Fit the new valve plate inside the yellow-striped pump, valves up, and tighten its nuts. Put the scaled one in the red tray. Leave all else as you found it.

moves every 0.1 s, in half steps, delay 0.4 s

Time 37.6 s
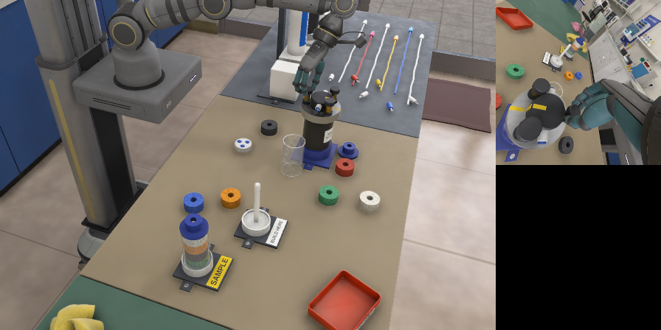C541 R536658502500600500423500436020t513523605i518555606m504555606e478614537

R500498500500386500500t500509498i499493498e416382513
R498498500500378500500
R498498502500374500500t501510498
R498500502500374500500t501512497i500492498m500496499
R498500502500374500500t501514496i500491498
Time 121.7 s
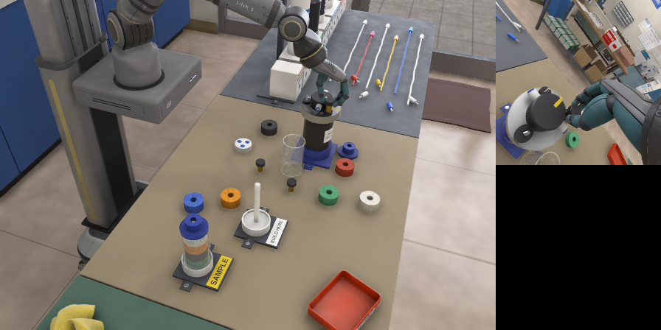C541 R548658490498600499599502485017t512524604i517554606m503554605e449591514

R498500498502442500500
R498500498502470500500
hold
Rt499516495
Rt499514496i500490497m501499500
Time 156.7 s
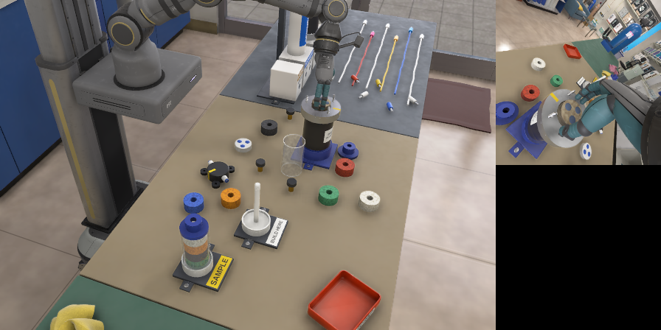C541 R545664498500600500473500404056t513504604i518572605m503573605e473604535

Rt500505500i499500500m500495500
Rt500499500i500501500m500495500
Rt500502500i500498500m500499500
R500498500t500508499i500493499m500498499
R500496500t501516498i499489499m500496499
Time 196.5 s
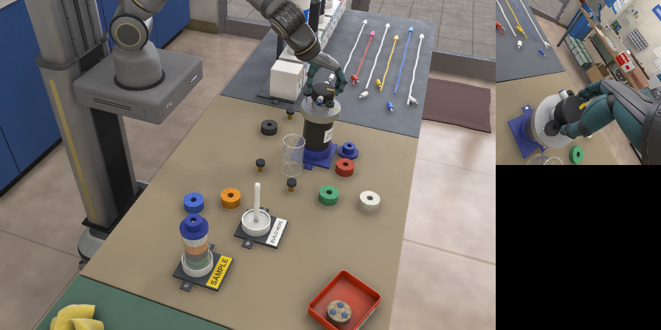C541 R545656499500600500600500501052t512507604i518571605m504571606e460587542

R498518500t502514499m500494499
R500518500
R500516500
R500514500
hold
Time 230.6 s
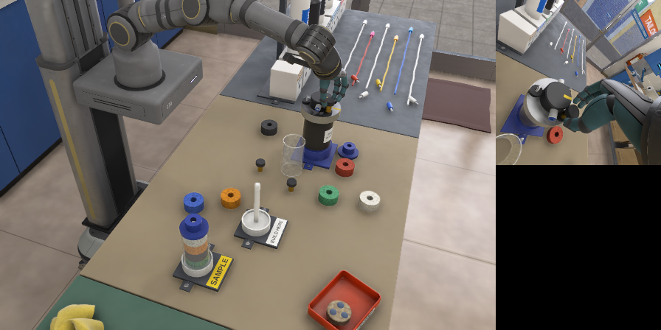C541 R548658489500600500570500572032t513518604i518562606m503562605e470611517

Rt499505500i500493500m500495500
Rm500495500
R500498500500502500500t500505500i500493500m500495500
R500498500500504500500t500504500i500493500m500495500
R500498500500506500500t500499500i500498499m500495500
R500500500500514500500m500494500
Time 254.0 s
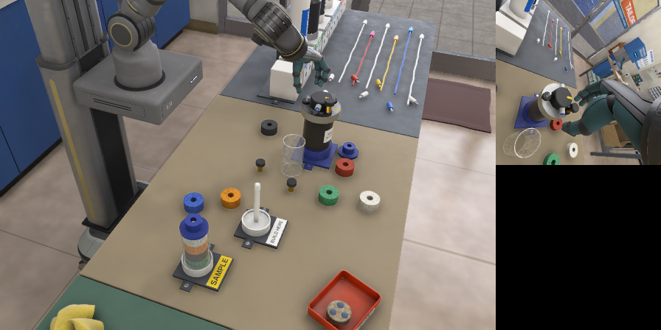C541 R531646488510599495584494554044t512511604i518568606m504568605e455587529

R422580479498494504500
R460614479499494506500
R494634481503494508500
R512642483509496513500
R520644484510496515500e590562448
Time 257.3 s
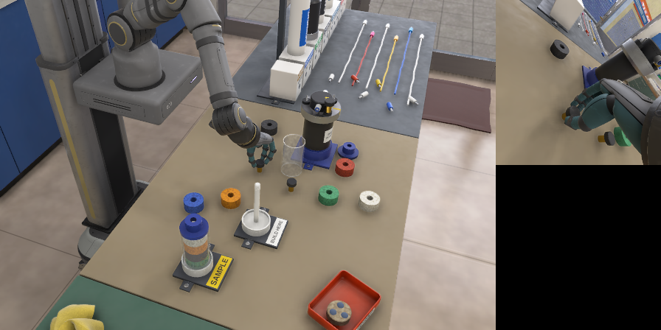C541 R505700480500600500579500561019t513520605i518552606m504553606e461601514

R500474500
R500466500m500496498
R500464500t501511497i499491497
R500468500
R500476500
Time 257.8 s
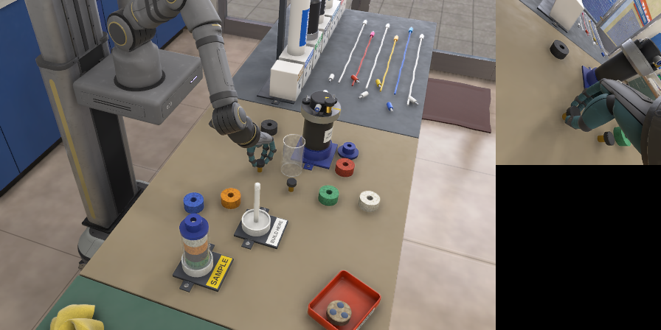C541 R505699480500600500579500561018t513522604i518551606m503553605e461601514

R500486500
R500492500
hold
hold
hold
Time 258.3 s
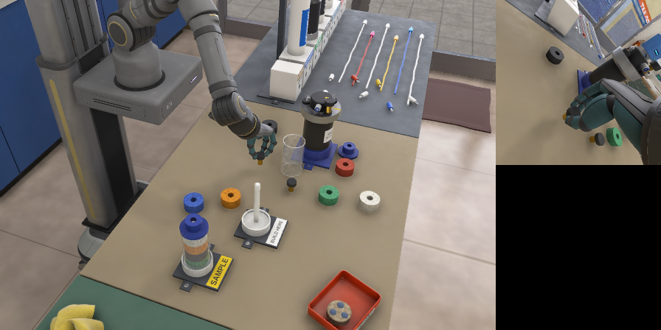C541 R505693480500600500579500561017t513522604i518551606m503553605e459597516

R504484502494498495500
R507464507489496487500
R515434512484494480500e474454533
R521410514483492476500
R526388517483490476500
R532376520485488476500
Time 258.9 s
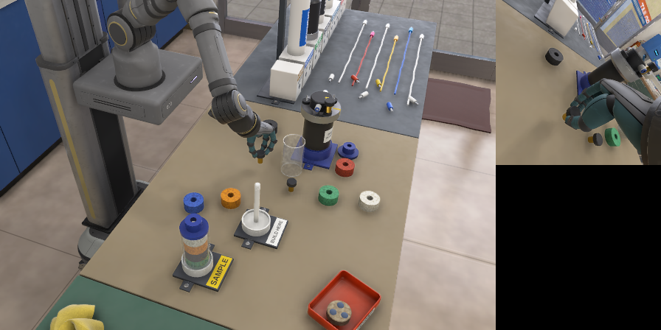C541 R506691480501600500579500561017t513522604i518551606m503553605e459597517

R540372525490486483500
R551378528495486491500
R570392536500486498500
R588410544502486500500t501513497i499491497
R605436554507486507500t502515496i499490496
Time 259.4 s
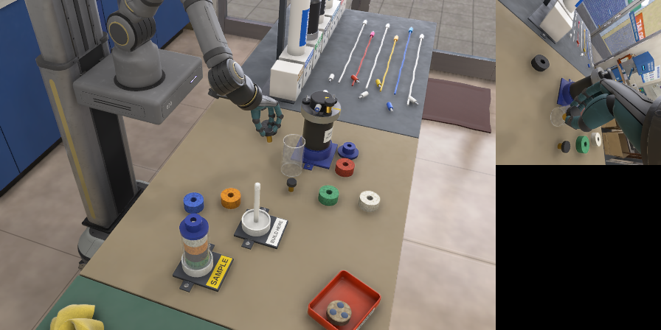C541 R511673483517598488575495566017t513522604i518551606m503553605e451586525

R614460557510486515500
R624480560513488524500
R624494560513488528500m500496499
R611504555511492525500
R590510544509494523500
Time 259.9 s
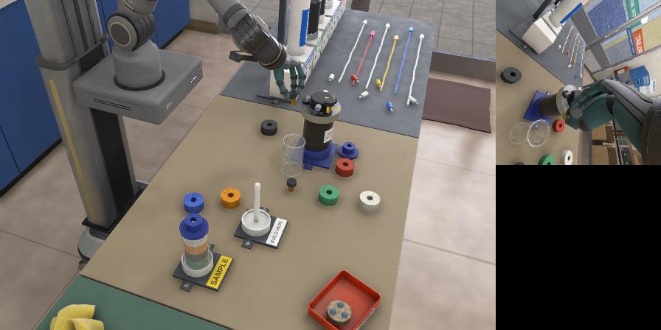C541 R526651490521597489568494573017t513522604i518551606m503553605e450584529

R555518528
R527524515503498506500
R508522505t501512497i499492498
R502514502t501510498i499493498m501497499
hold
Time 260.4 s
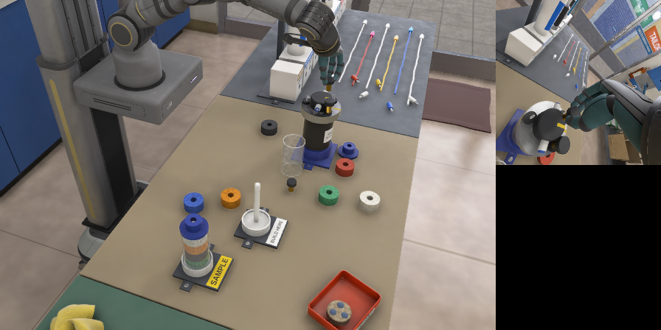C541 R549650502503600499562499578017t513522604i518550605m503553605e469604524

hold
R500500498
hold
hold
hold
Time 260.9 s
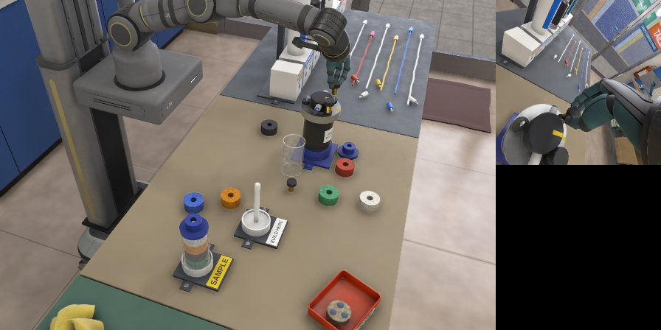C541 R553654504499600500562500579017t513522604i517551606m504553605e472611522

R498498498
R498500498
R498504498
R498508498
hold
R498504500
hold
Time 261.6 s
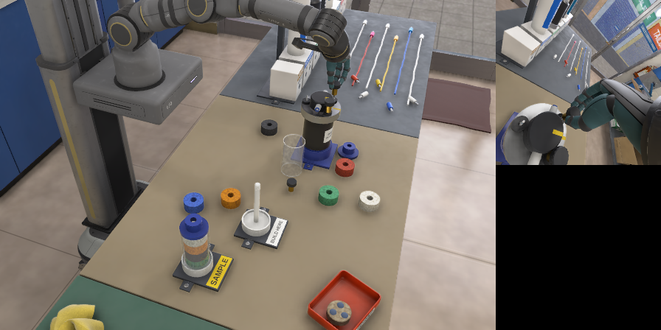C541 R553654504500600500562500579017t513522605i517551606m504553605e472611522

hold
hold
R500504498
R500508498
R500510498
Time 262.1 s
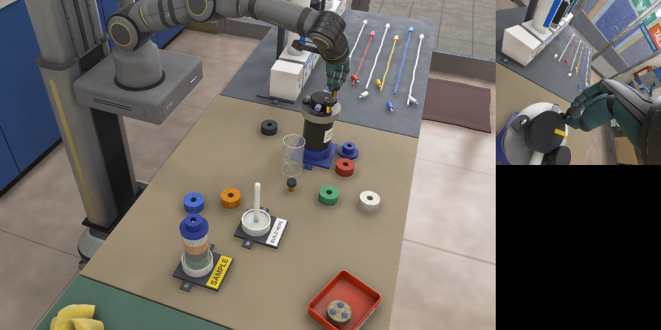C541 R553655504500600500562500579017t513522605i517551606m504553605e472611522

R500510498
R500508498500504500500
R500504498500510500500
R500500496500524500500
R500500496500540500500t501512497i500491497m500496498e486448539
R500500498498570500500t501511497i500492497
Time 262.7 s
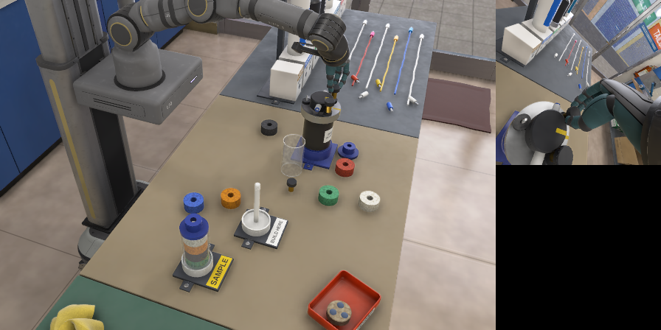C541 R553657504500600500562500579017t513522605i517551606m504553605e472611522

R500500498498600500500t501512497i500491497
R498500498498620500500
R498500498500628500500t501511497i499494498m500497499
R498500496500630500500i499493498
R498502496500630500500t502512497i499492497m500495498e497496614
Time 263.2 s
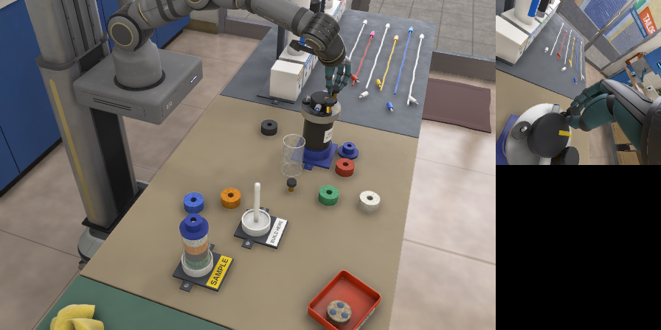C541 R553657504500600500577500564017t513522605i518551606m504553605e470603528

R498502496498630500500t502512497i499489497m500494498
R498500496498630500500t502512497i499488496m500493498
R498498496496632500500
R498498498496632500500i498488496
R498498498496632502500
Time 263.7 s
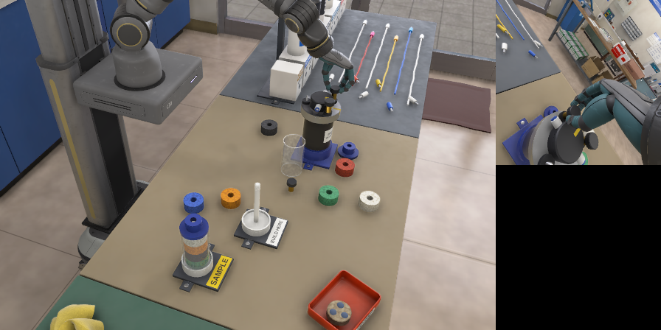C541 R553658504499600501598501479017t512524604i519552606m504554605e464591547

R498498500498628502500
R498498500498614502500
R496498500498594502500
R496496500498560500500
R496494502500532500500
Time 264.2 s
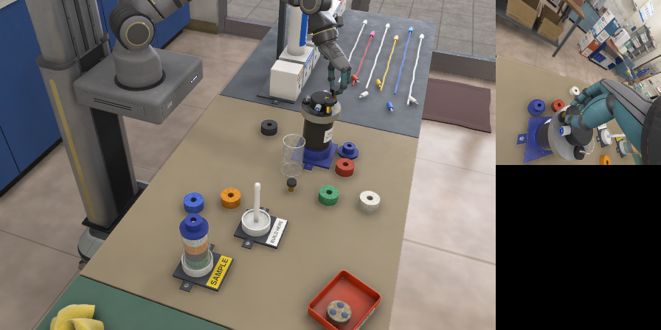C541 R554657503501600501541501409017t514523604i518552606m503553605e473608567

R496494502
hold
Rt499513496
hold
hold
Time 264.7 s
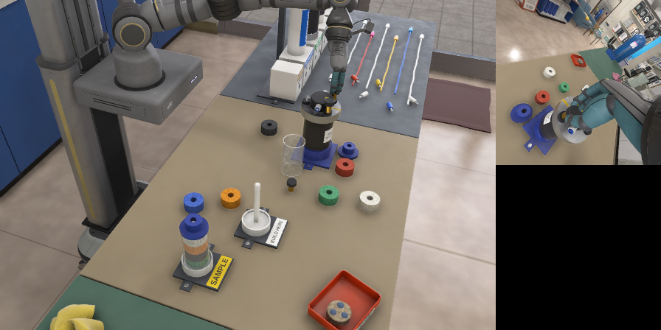C541 R554657503500600499480499402017t514523604i518552606m503553606e481621552

R496498504t500506498i500494498m500497498
R494502503500496500500t501500500i500499500m500499500
R496502504502494500500t500499500i500501500m500501500
R496502502502488500500t500498500i499501500m500502500
R498502502502470500500t499498500i499501500m500503500
R500502502500446500500t499497500i499502499m500503500e477470576
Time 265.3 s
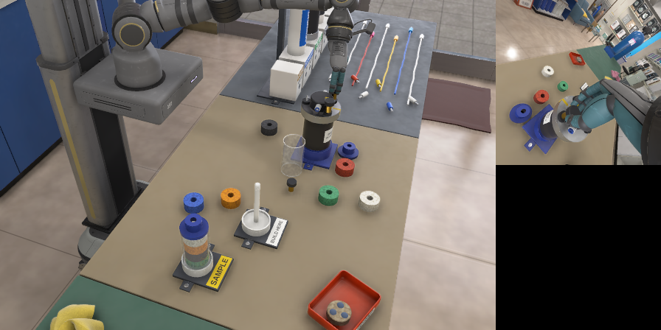C541 R554657503500600500479500402017t514523604i519552606m503553605e481622551

R498500502500416500500t499494500i500509499m500507500
R498500500500392500500t499496500i500509498
R496500500500378500500t499498500i500507499
R496502498500374500500i500501500e443394488
R496504498500372500500i500498500
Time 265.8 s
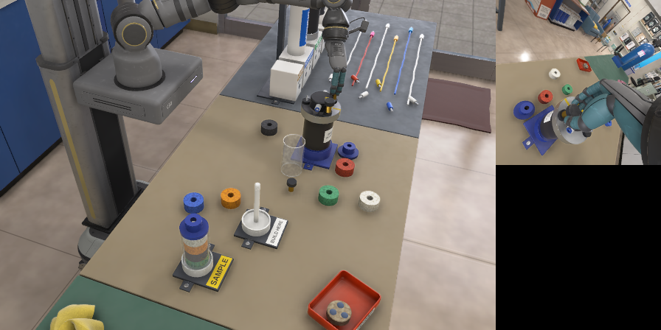C541 R553658504500600500498500400024t514520604i518557606m503557606e480619559

R496502498500372500500
R498498500498372498500
R500492500498372496500e475460379
R502492498500372496500e496496387
R502494498500370498500e518528395
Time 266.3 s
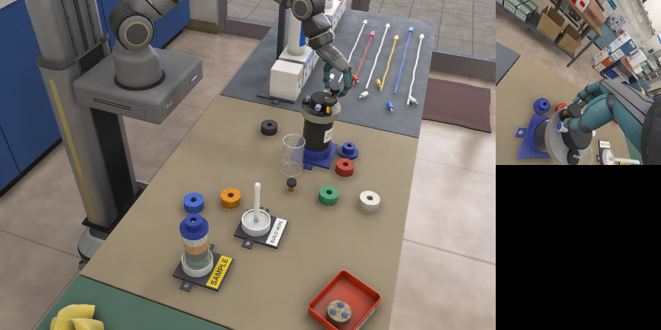C541 R553658504499600501576502435033t513517604i518563605m503562606e469600564

R500496496502370498500
R498498496502372498500
R498498496504386500500
R496502496502406500500
R494502497502440500500
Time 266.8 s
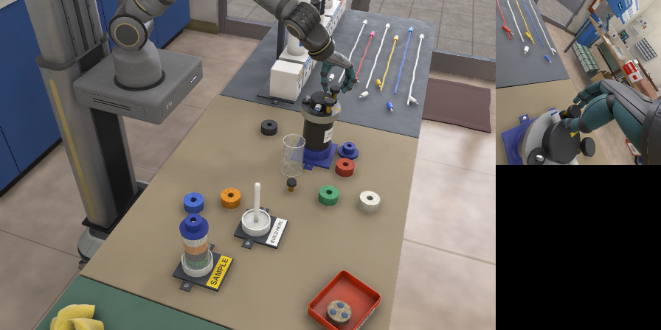C541 R553658504499600499598501521032t513517604i518562605m503562606e465592540

hold
R496500500
hold
hold
Rt500503500i500498500m500496500
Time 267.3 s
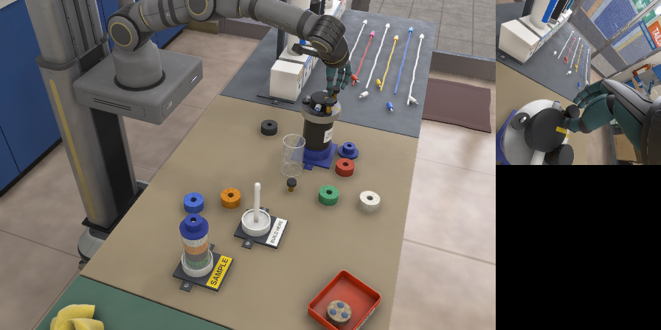C541 R553658503500600500562500579032t513517604i518562605m503562606e472610523

R500500498500502502500t500505500i500496500m500494500
hold
Rt500504500i500496500m500494499
R500500498500502500500t500504500i500496500m500494499
R500498500500506500500t500504500i500496500m500494500
R500498500500514500500t500499500i500496500m501500500
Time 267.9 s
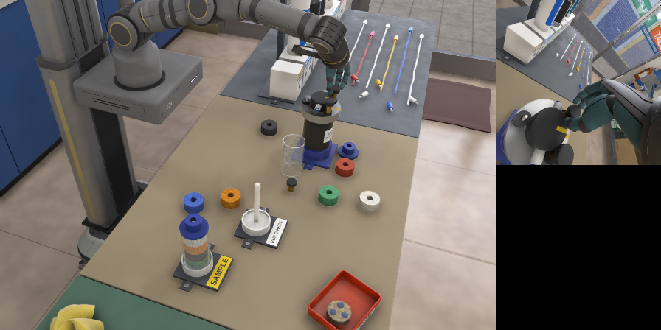C541 R553658503500600500560500580028t513519604i518560605m503559606e473612521

R498498500500530500500t500501500i499500500m501499500
R500500500500562500500t500507498i500498499m501498498
R498500500500598500500t501513496i500495498m500495498e459398580
R498500500500622500500t501512497
R498498500498634500500t501512497
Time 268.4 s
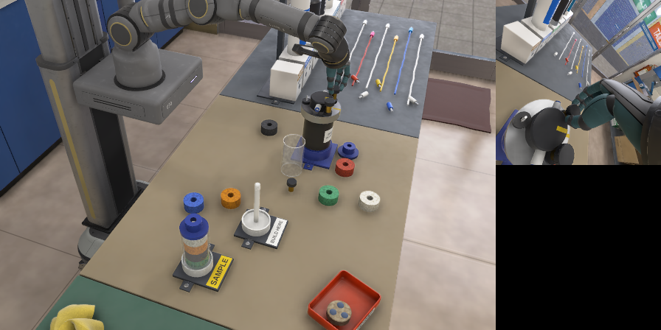C541 R553658503500600500563500578020t513522605i518555605m503553606e473611522

R498500500498636500500t502513497i499494499
R498500500498636500500t502514496i499493498m500495498e491484620
R498500500498636500500i499492498
R500500500498636500500m500494498
R500498500498638500500i499490497
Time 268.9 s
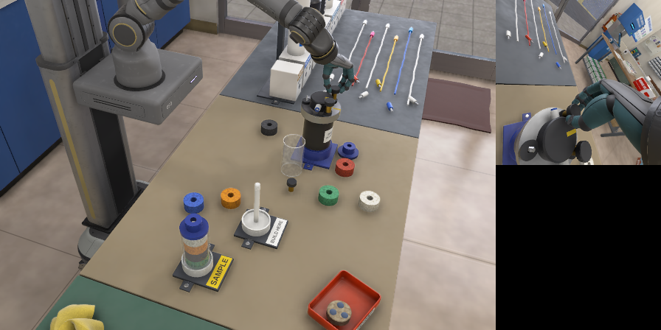C541 R553658503499600500597501522018t512524604i518555605m503553605e465594537

R502496500496638500500
R502496500496638500500
R502498500496634502500
R500498500496618500500
R500500500496596502500
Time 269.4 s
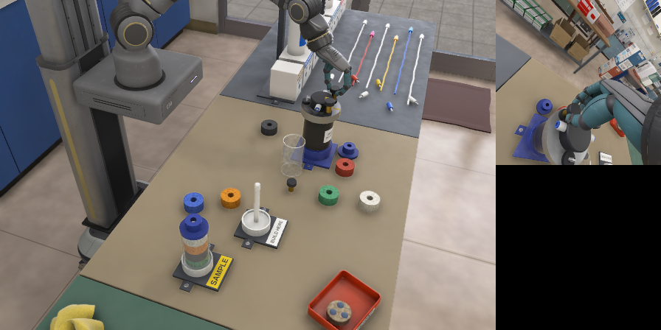C541 R553658503499600502572502431017t514525604i518556605m503554605e468598562

R498500500498560502500
R496500498500530502500
hold
R498498500t501508498i500494499m501496499
Rt501509498
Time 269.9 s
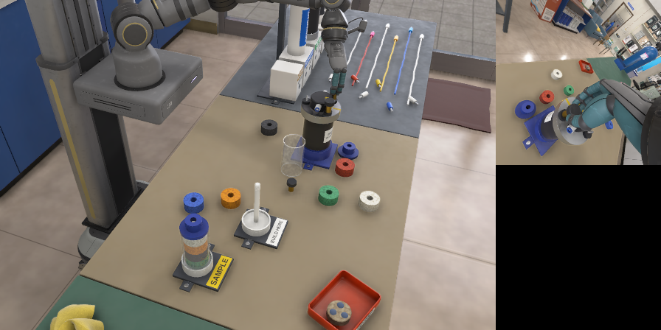C541 R553658503500600500490500400017t513525604i517555605m503554605e480619558

Rt500509498
Rm500496498
Rt500504499i500497499m500498499
Rt500500499i500500499m499500500
R498498498500496500500t500499500i500501500m500501500
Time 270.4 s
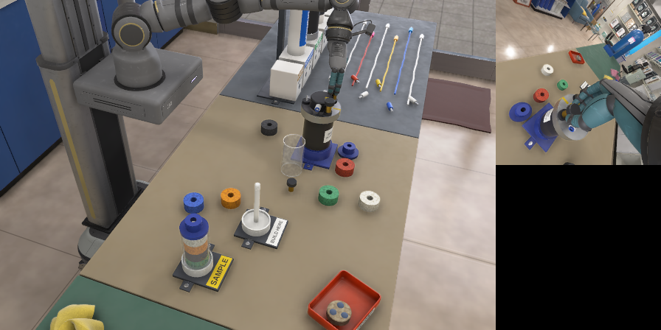C541 R553658503499600500477500403018t514524604i517556605m503553605e482622550

R498498498500494500500t500498500i500502500m500502500
R500498498500482498500t500498500i500502500m501503500
R500498498500462498500t500497500i500503500m500503500e485478567
R500498500500432498500t500495500i500504500m500506500
R498498500500404500500t499496500i500503500
R496498500500384500500
R494502497500376500500
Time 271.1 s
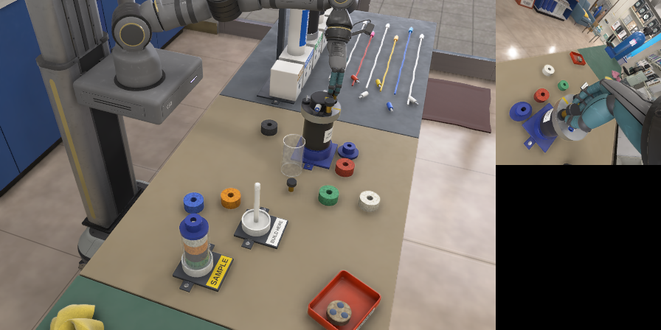C541 R553658503499600500481500402022t514522604i518558605m503555606e481621553

R494504497500372500500
R496504498500372500500e448396422
R498500498498370500500
R500496498498370498500
R500492496500370496500
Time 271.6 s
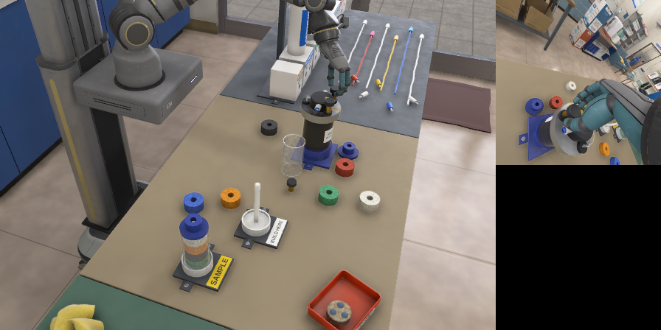C541 R553658504499600501546501411031t513518604i518561605m503561606e473607567

R500492496500370496500e504510388
R501494494502370496500e525544398
R500496496502370498500
R500498496502378498500
R498500496502394500500
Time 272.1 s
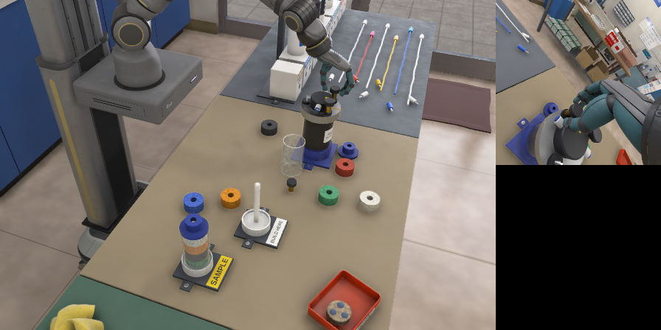C541 R553659504498600500599502484032t514517604i518561605m503561606e464591546

R496502496502422500500
hold
R494502497502482500500
hold
hold
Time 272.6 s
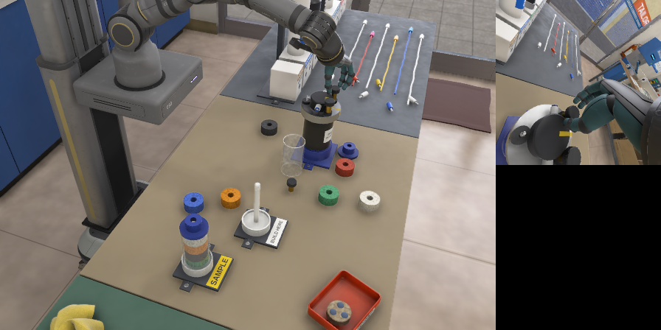C541 R554657504500600499574500567032t513517604i518561605m503561606e471604527

hold
Rt500503500i500498500m500497500
R500498500t500505500i500496500m500494500
R500498500500502500500t500505500i500496500
Rt500504500i500496500m500494500
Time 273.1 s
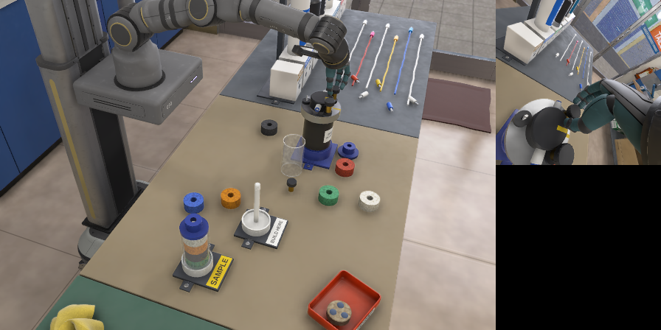C541 R553658503500600500560500580032t513517604i518561605m503561606e473613521

R500498498500504500500t500504500i500496500m500494499
R500500498500506500500t500504500i500496500m500494500
R500500500500514500500t500499500i500496500m500499499
R500500500500528500500t500502499i500499499m501498499
R500500500500562500500t500509498i500496499m501497498
R500500498500598502500t501515496i500494498m501495498
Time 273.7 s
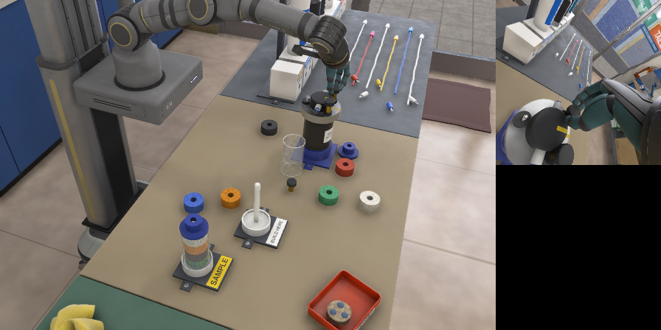C541 R553658503500600500561500579021t513522604i518556605m503554606e473613521

R498498500500624502500t501516495i499492498m500495498e453398595
R498500500498634500500
R498500500498636500500t502515496m500494498
R498502500498636500500
R498502500500636500500t503514496e514524630
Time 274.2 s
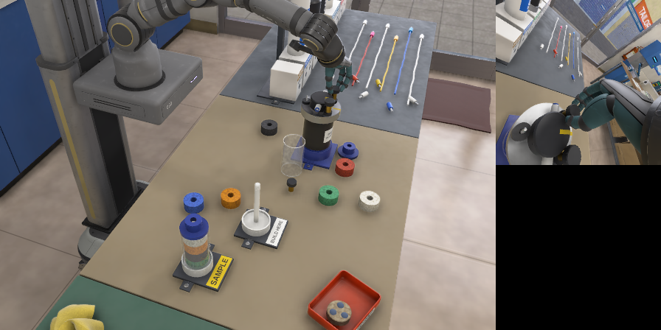C541 R553658503500600500582500557018t513523604i518554605m504553605e469601528

R498500498498636500500
R500498500496636500500i500490497
R502498500496638502500
R502498500496638502500
R502498500496634502500
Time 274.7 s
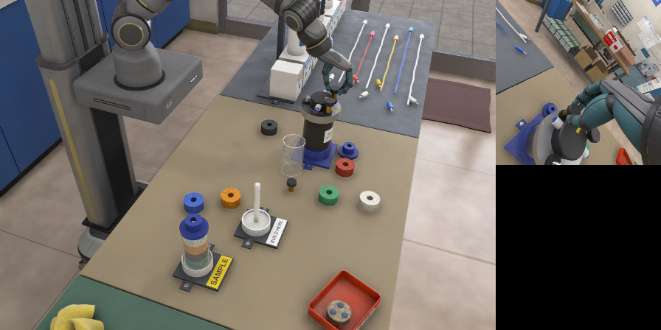C541 R553658503499600501593502464017t513525604i517555605m503553605e464591551

R500498500496618500500
R500500500496596500500
R498500500498562502500
hold
hold
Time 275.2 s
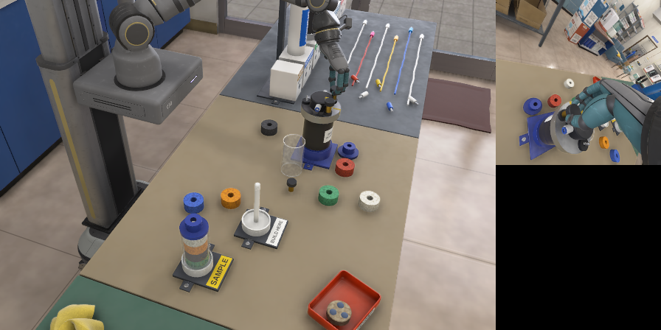C541 R553658503500600501521502402017t513524604i518554605m503553605e476613565

hold
hold
Rt502511497i499493498m500496498
R498498500500498500500t500504499i500498499m500499499
R498498500500494500500t500499500i500501500m500501500
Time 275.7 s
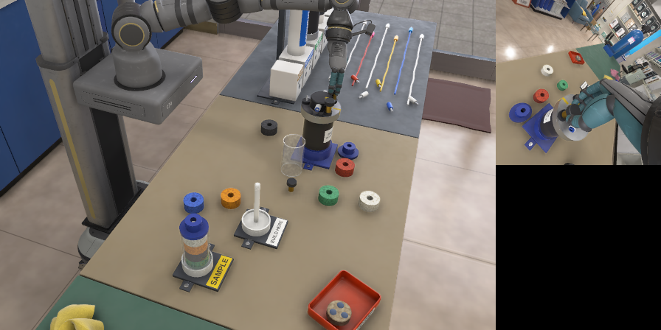C541 R553658503500600500477500403017t513524604i518554605m503553605e482622550

R500498500500490500500t500499500i500501500m500501500
R500498500502472500500t500498500i500502500m500502500
R500498500502448498500t500498500i500502500m500502500e477468578
R498498500500416498500t500495500i500505500m500507500
R498498500500394498500m500508500
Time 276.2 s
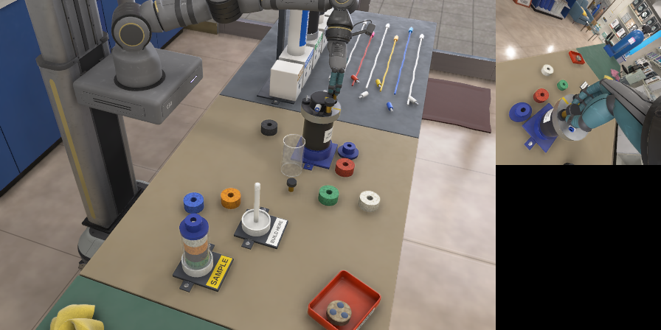C541 R553658503499600500478500402019t513523604i518556605m503554605e482622551

R496500498500378500500m500506500
R494502495498374500500m500502500
R496504498498372500500m500499500
R496502498498372500500
R498498498500370500500e461428381
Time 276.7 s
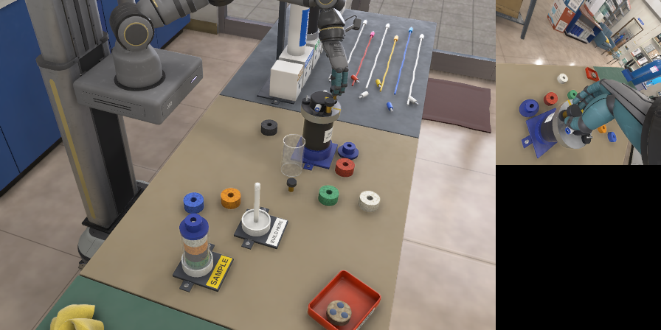C541 R554658504500600501520501402029t513519604i518560605m503560605e476614565

R500494498500370498500
R502492498500370496500
R502492496502370496500t499500500
R501494494502370496500
R499498494502372498500
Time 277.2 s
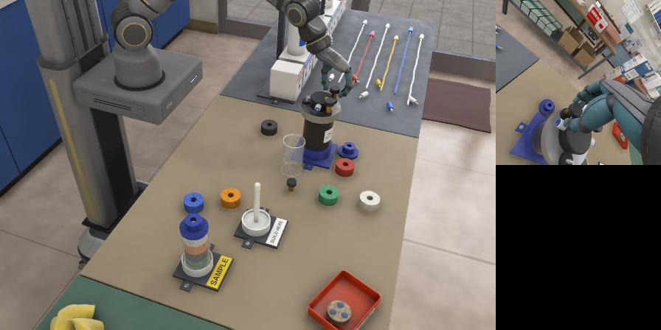C541 R553659504498600501590502457032t513517604i518562605m503562605e465593554

R499500494502386498500
R496502496502406500500
R494502495502440500500
hold
hold
